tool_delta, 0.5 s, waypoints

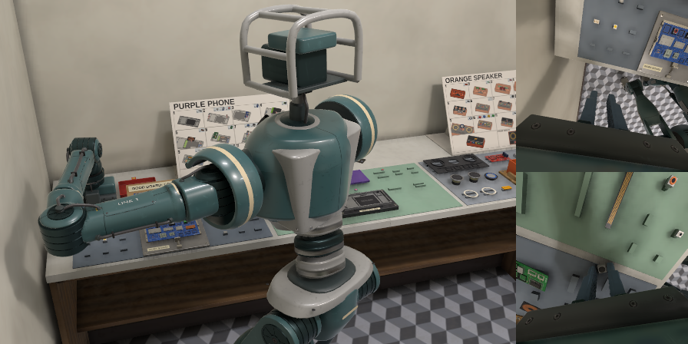R 16 936 1462, 0 100 0, 78 0 -63, 20. L -404 797 1178, 1 100 -1, 96 0 27, 18. Base. Camera 953, 0 48 88, 100 -1 0

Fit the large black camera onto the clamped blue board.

R500500501500500500480 B500500500
